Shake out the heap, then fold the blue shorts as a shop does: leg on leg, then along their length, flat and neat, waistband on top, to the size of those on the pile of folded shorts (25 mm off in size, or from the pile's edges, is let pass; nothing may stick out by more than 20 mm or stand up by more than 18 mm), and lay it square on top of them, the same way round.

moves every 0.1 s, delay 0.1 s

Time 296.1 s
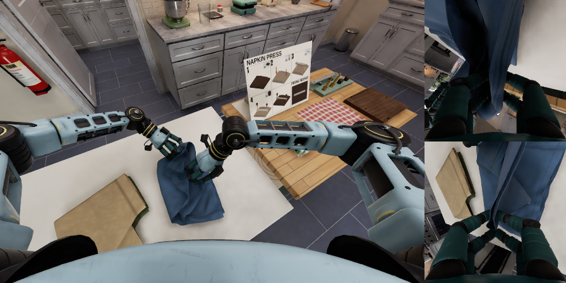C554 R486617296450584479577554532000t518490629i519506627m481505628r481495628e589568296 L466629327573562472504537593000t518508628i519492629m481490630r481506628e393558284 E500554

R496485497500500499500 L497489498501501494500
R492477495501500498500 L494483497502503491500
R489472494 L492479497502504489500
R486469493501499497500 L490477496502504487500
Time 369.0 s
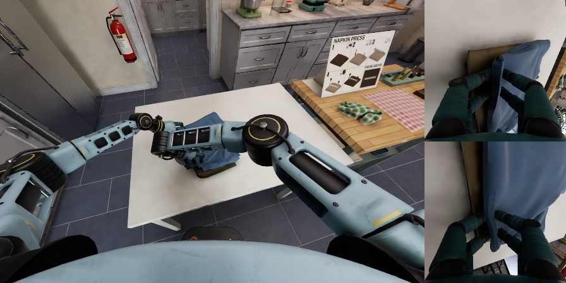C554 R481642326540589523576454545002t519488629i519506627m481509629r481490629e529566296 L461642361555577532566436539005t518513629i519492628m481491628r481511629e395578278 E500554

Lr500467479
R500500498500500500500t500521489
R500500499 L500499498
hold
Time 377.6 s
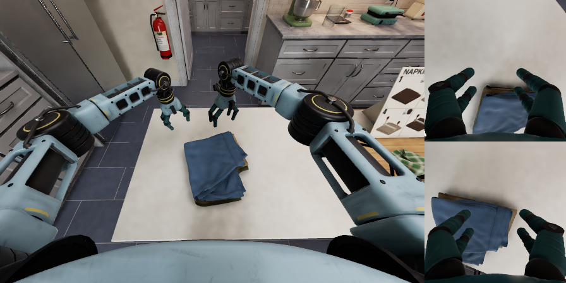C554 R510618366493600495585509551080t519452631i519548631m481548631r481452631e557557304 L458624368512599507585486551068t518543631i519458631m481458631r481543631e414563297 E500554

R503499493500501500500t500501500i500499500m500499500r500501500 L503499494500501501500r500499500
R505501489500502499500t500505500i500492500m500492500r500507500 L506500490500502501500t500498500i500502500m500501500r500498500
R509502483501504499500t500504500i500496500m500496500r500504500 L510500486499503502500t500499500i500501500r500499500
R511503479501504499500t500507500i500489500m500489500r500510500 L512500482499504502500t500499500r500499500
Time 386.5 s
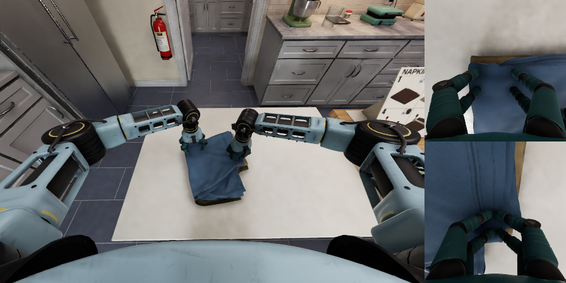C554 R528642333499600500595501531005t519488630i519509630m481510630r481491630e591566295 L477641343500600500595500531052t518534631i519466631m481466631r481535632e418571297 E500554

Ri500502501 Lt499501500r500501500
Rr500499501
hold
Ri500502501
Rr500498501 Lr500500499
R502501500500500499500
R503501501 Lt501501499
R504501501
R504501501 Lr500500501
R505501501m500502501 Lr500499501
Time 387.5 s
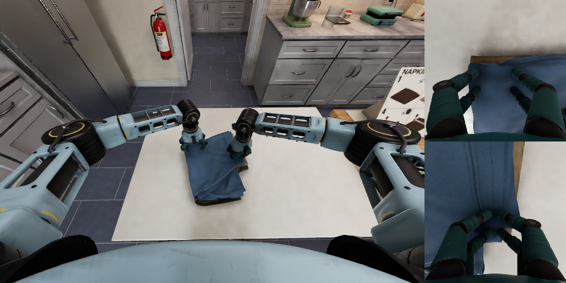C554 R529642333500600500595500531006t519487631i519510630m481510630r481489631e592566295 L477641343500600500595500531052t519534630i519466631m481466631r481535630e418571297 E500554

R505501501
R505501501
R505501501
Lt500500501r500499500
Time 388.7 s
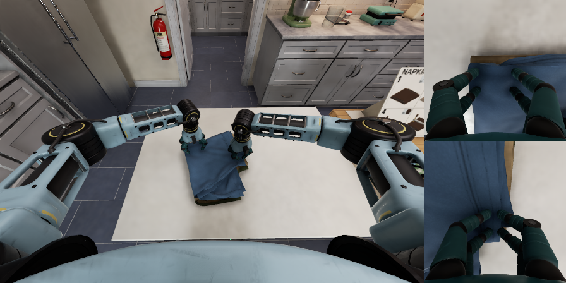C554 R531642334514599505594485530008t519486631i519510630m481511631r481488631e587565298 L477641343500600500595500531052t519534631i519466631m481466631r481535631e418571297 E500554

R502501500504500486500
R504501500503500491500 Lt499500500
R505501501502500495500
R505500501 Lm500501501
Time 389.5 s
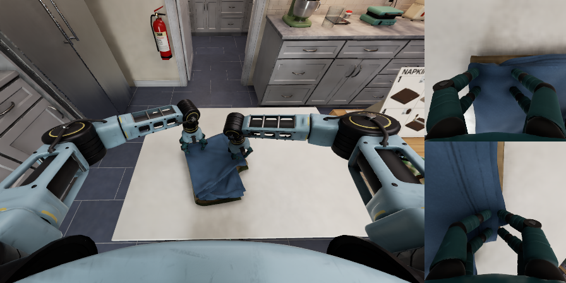C554 R532641335526596509591472530008t519486631i519511630m481512631r481488631e583564299 L477641343500600500595500531052t518534631i519466631m481466631r481534631e418571297 E500554

Lt501501500r500498500
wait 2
L500495499m500502500
L500490498
L500486498
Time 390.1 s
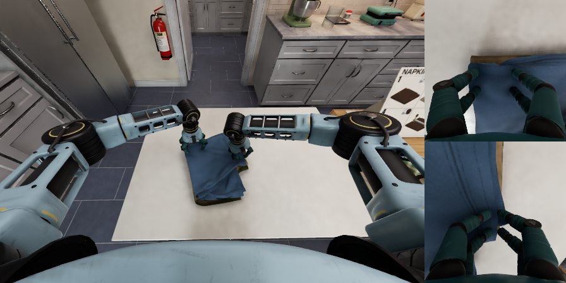C554 R532641334527596509591472530008t519487631i519511630m481512631r481488631e584564299 L477640343500600500595500531052t519535631i519466631m481466631r481534631e418570297 E500554

L500484497500499499500t500499500r500500501
L501484494501499497500t500499500m500500499r500501500
L502485492502500495500m500499500
L502490492501500495500
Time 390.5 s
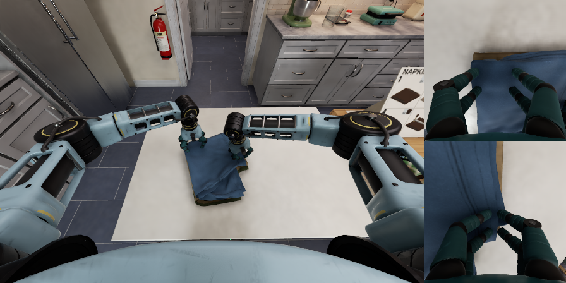C554 R532641334527596509591472530008t519487631i519511630m481512631r481488631e584564299 L478635342502600501595498531052t519534631i519466631m481467631r481533631e414568296 E500554

L501495495
hold
L500500499500500500500
hold
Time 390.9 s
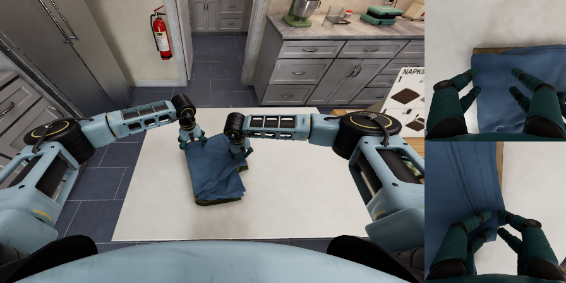C554 R532641334527596509591472530008t519487631i519511630m481512631r481488631e584564299 L478633340505600502595494531052t519534631i519466631m481466631r481534631e413568296 E500554

L500500498
L502499494
L504499488
L507500480
L508500475
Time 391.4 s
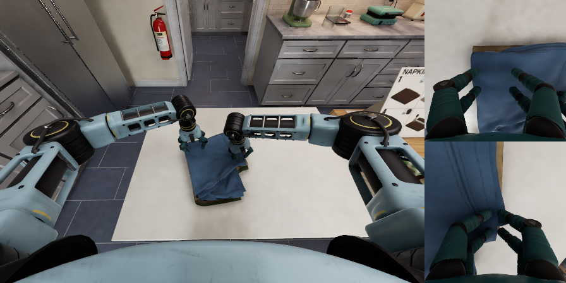C554 R532641334527596509591472530008t519487631i519511630m481512631r481488631e584564299 L479633338505600502595494531052t519534631i519466631m481466631r481534631e412569295 E500554

L509500472
L509500471
L508500474
L507500480
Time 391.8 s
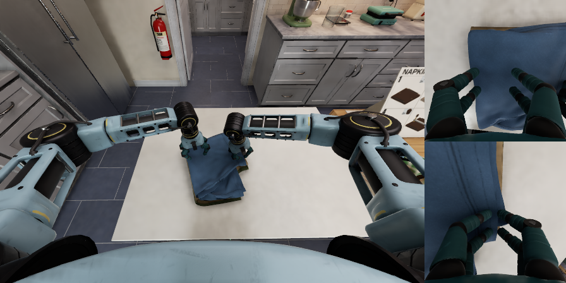C554 R532641334527596509591472530008t519487631i519511630m481512631r481488631e584564299 L482633329505600502595494531052t519534631i519466631m481466631r481534631e411569294 E500554

L504499488
hold
hold
hold
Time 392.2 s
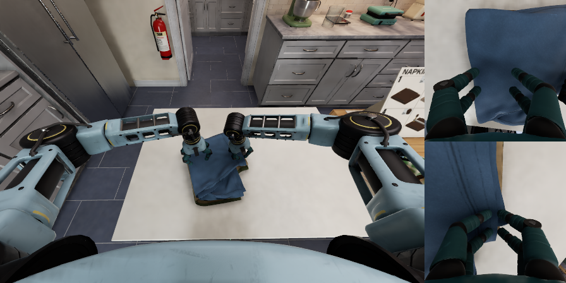C554 R532641334527596509591472530008t519487631i519511630m481512631r481488631e584564299 L483633325505600502595494531052t519534631i519466631m481466631r481534631e410570294 E500554

L500505499500501501500
L501510499
L501514499
L501514499
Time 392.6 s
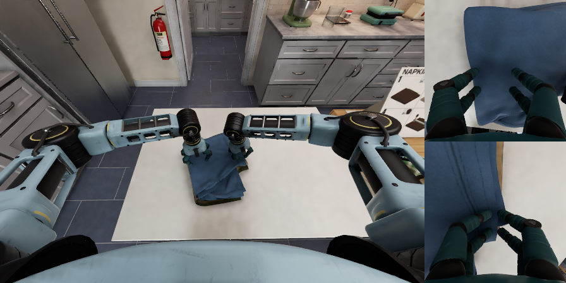C554 R532641334527596509591472530008t519487631i519511630m481512631r481488631e584564299 L483636325504600502595495530052t519534631i519466631m481466631r481534631e411571294 E500554

L500514498
L500513498
L500509499
hold
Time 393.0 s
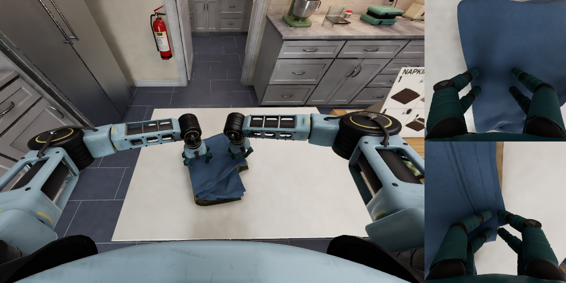C554 R532641334527596509591472530008t519487631i519511630m481512631r481488631e584564299 L483640325504600502595496530051t519534631i519466631m481466631r481534631e412573294 E500554

hold
Li500499500
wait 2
L500503499i500499500
Lm500500499
hold
L500503500i500498500m500501500
hold
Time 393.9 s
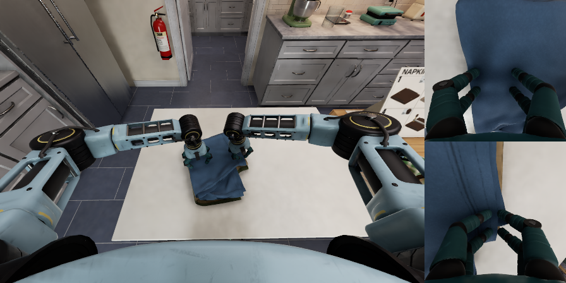C554 R532641335527596509591472530008t519487631i519511630m481512631r481488631e583564299 L483641325504600502595496530051t519534631i519466630m481465631r481534631e412573294 E500554

L500503500
hold
L500504499i500498501
hold
Lm500502500
hold
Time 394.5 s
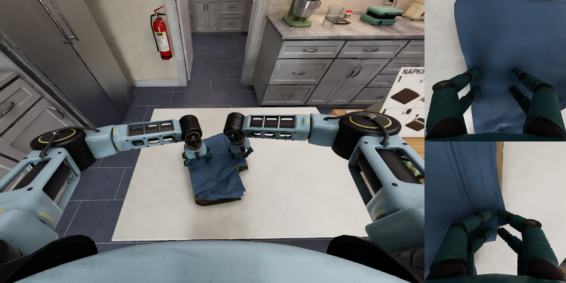C554 R532641335527596509591472530008t519487631i519511630m481512631r481488631e583564299 L483641325504600502595496530051t519534631i519466631m481466631r481534631e412573294 E500554

Lm500502501
hold
Li500497501
hold
L500502500
R500496499t500499500i500501500m500501500 L500498500i500497501
R500492499t500498500i500503500m500503500r500497500 L500493499
R500486499t500497500i500505500m500504500r500496500 L499488499500499498500
R500483499t500497500i500505500m500505500r500495500 L500484498
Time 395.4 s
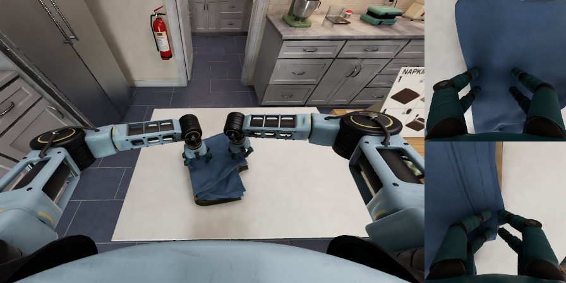C554 R532640334527596509591472530011t519486631i519513630m481513631r481487631e584563299 L483640325504600502595496530052t519534631i519465632m481466632r481534631e412572294 E500554

R500484500500500501500m500503500 L500485498m500500499
R499488501499500502500t500497500i500504500m500503500r500497500 L500489496i500501499m500499499
R497492503499500503500r500498500 L501493494i500502499
R495494506498500504500t500497500i500503500m500503500r500497500 L502495492m500499500
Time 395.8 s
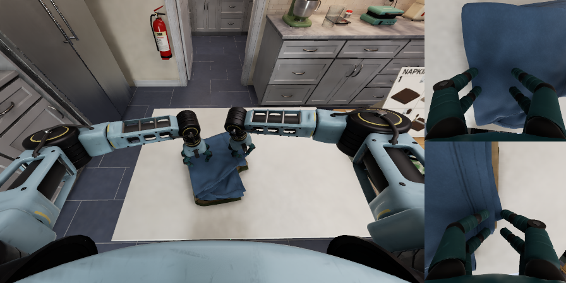C554 R532635335525596508592473530019t519482631i519518631m481517631r481483631e585561299 L483635324505600502595494531053t519534631i519465631m481467631r481534631e410571294 E500554

R492496510498500505500 L503496489
R490497513498500505500t500497500i500503500m500504500r500497500 L504496487
R488497515499500505500 L505497484
R487497516499500506500t500497500i500503500m500503500r500497500 L505498483
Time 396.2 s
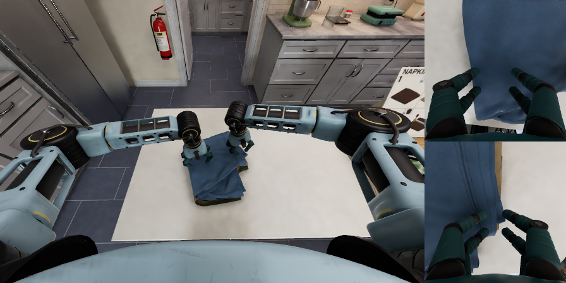C554 R529634338520598506593479530025t519479631i519521631m481521631r481480631e583561300 L485634320505600502595494531051t519534631i519466631m481466631r481534631e410571293 E500554

R486497517499500506500m500502500r500497500 L505498482
R486498517499500506500t500497500i500503500m500503500r500497500 L505498482
R486499516499500505500 L505499483
R488499515499500505500t500498500i500503500m500503500r500497500 L505500484
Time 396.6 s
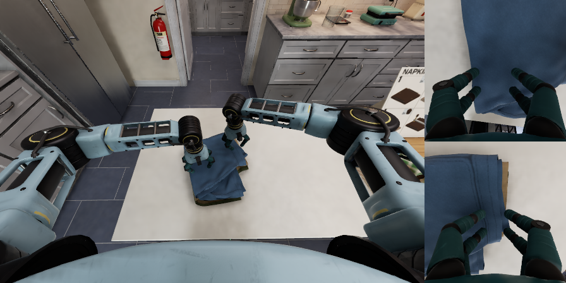C554 R524633345513599504594486530031t519476631i519523631m481524631r481477631e579562301 L486633314505600502595494531051t519534631i519466631m481466631r481534631e410571293 E500554

R487499516499500505500r500498500 L505500484
R487500517499500504500t500498500i500502500m500502500r500498500 L505500483
R487501517500500504500 L506500482
R487501517500500503500t500498500i500502500m500502500r500498500 L506501482
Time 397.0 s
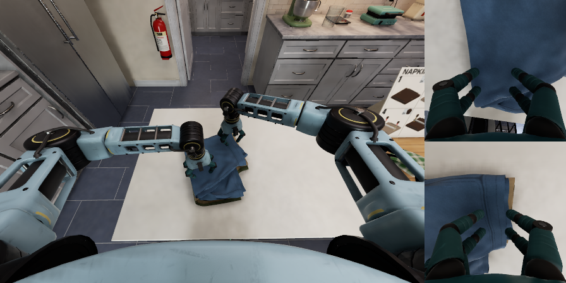C554 R519633350508600502595492531036t519474631i519526631m481526631r481474631e573563302 L488633309505600502595494531051t519534631i519466631m481466631r481534631e411572293 E500554

R487501517500500504500 L506502482
R488502516500500504500t500498500i500502500m500502500r500498500 L505502483
R490503513500500504500 L504503486
R492503510500500503500r500498500 L503503488
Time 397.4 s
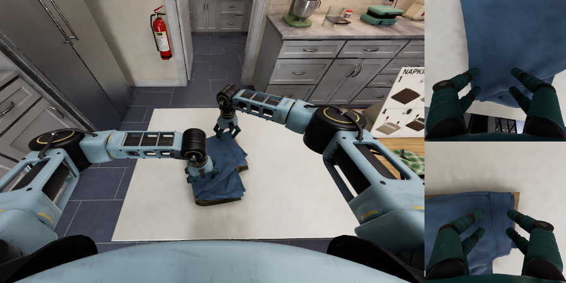C554 R515634357503600501595497531040t519472631i519528631m481528631r481473631e566564303 L490634303505600502595494531051t519534631i519466631m481466631r481534631e412573293 E500554

R495504506500500503500m500501500 L502504492
R498506503500500502500 L501506495
R499510500 L501510498
R500515499 L501514499
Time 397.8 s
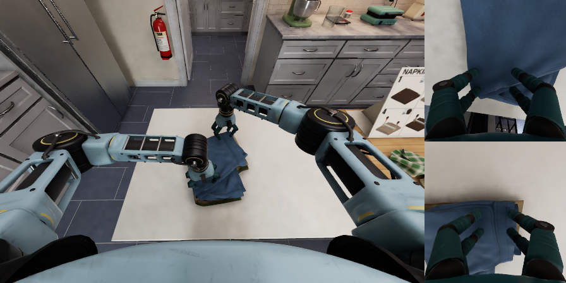C554 R513636359500600500595500531041t519471631i519528631m481529631r481471631e563565303 L491636301505600502595494531051t519534631i519466631m481466631r481534631e412575293 E500554

R500516499 L500514499
R501514499 L500512499
L500508499
R500504498
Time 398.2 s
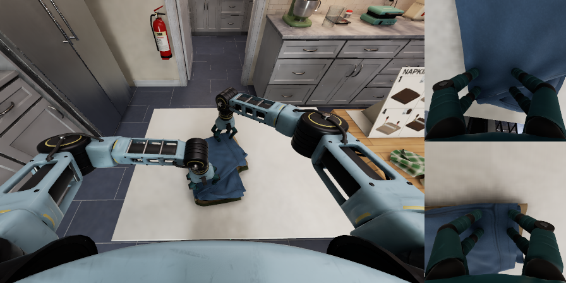C554 R513641359500600500595500531041t519471631i519528631m481529631r481471631e562568303 L491641301505600501595495531051t519534631i519466631m481466631r481534631e413577292 E500554

hold
Ri500501500
hold
hold
R501501499i500501501 L500501499
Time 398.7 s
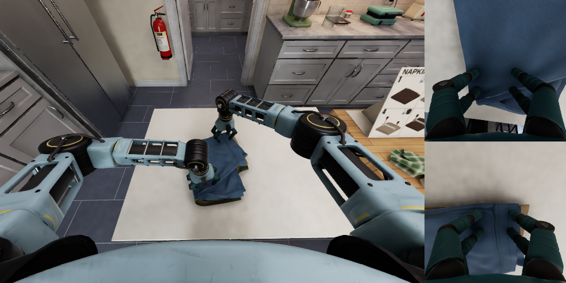C554 R513642359500600500595500531041t519471631i519529631m481529631r481471631e562568303 L491641301505600502595495531051t519534631i519466631m481466631r481534631e413577293 E500554

R501502499 L500502499i500499501
hold
R500502499 L501503499
hold
R501503499 Li500498500
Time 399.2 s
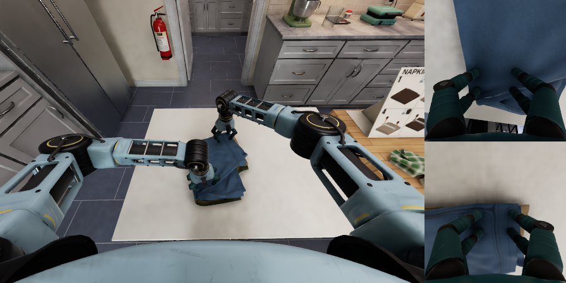C554 R513642359500600500595500531041t519471631i519529631m481529631r481471631e561568303 L491641301505600502595495531051t519534631i519467631m481466631r481534631e413577293 E500554

hold
Rt499500501
L500503499t499500500
R501503499 Lr500501501
Rt500499500i500501500 Li500498501
hold
Rr500501500 Lt500501500r500501500
Ri500501500
Rm500501501
Li500497501
Lt501500500m500499501
R501501499i500501500r500500499 L500502500t501501500i500496501m500498501r500502500
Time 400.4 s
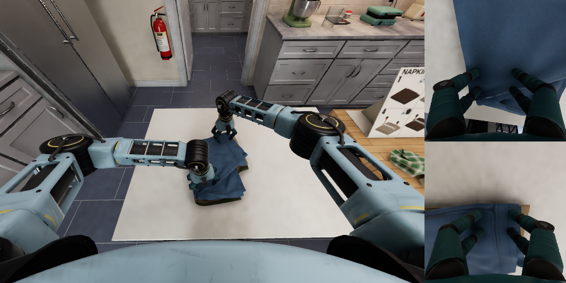C554 R513642359500600500595500531042t518471631i519529631m481529631r481471631e561568303 L491642301505600502595495531052t519534631i519466631m481466631r481534631e413577293 E500554

R501495499m500502500r500499500 L500495500
R501487499t500498499i500502500m500503500 L500487500t500502500i500495500m500497500r500503499
R501480499500500501500i500503500 L501481499500501499500i500495500m500497500
R500476498t500498500r500498500 L502479499500504499500r500501500
R501478499i500501500 L503484499500508500500i500501500m500499500
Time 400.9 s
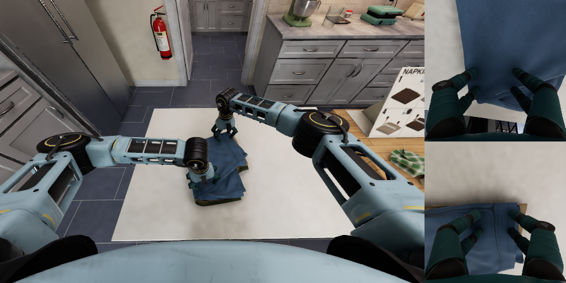C554 R513638359500600500595500531045t518469631i519531631m481531631r481470631e564566303 L491637301505600502595494530058t519536631i519462631m481463631r481537631e413575293 E500554

R502483499500500501500i500501500r500498500 L504489499500512500500i500501500
R503488500499499502500 L505494500500515501500
R504490501t500499500i500502500m500502500r500498500 L507496499500516501500t500501500r500501500
R504491501 L508497499501517501500
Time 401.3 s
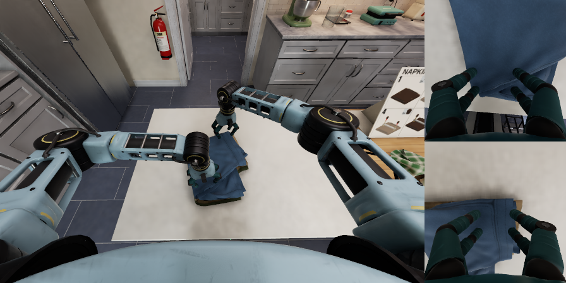C554 R514632359498600500595502531047t518468631i519532631m481531631r481468631e566564303 L493633301505600501599495516058t519536631i519462631m481463631r481537631e414573295 E500554

R505492501500500501500t500498500i500502500m500502500r500498500 L509497500501516501500t500501500
R506493501 L510497500501516500500
R507493502499500502500t500498500i500502500m500502500r500498500 L511498499501516500500t500501500i500499500m500499500r500501500
R507494502 L511498499501516500500
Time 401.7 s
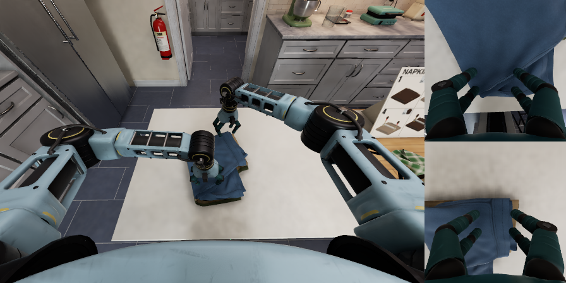C554 R515630360497600499595503531051t518466631i519533631m481533631r481467631e567563303 L496632301504600501600496496058t519537631i519462631m481463631r481537631e418572296 E500554

R507494502t500498500i500502500m500502500r500498500 L511498499501516501500t500501500m500498500r500501500
R508495502500500501500 L511499500501516501500
R508495502500500502500t500498500i500502500m500502500r500498500 L512499500501516501500t500501500r500501500
R508495502 L511499500500516501500
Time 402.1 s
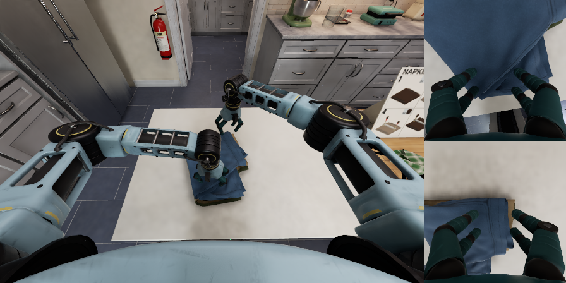C554 R518628361495600498595505531054t518465631i519535631m481535631r481465631e569562303 L500632301503600501597497477060t519538631i519462631m481462631r481538631e422571298 E500554

R508495502t500498500i500502500m500502500r500498500 L511499499500516501500t500501500i500499500r500501500
R508495501500501501500 L510499499501516500500r500501500
R508494501499501502500i500502500m500502500r500498500 L510499500501516500500t500501500m500499500
R508494500499501502500 L509499500501516500500r500501500
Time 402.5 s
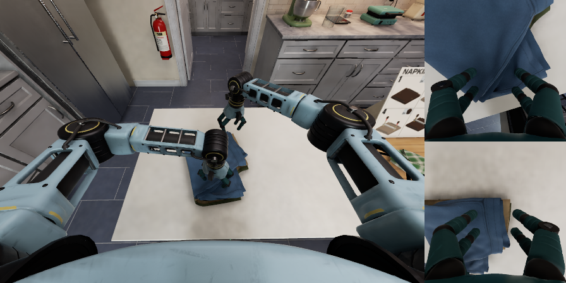C554 R521626362494600498595507531058t518463631i519537631m481537631r481463631e571561303 L503632302502600501591498458061t519539631i519461631m481461631r481539631e426570300 E500554

R509494500499501503500t500499500i500502500m500502500r500498500 L509500500501516501500i500499500r500501500
R510494500500502503500 L509501499501517501500
R510494500499502503500t500498500i500502500m500502500r500498500 L509501499501517501500t500501500m500499500r500501500
R511495500499502503500 L508501499501516500500
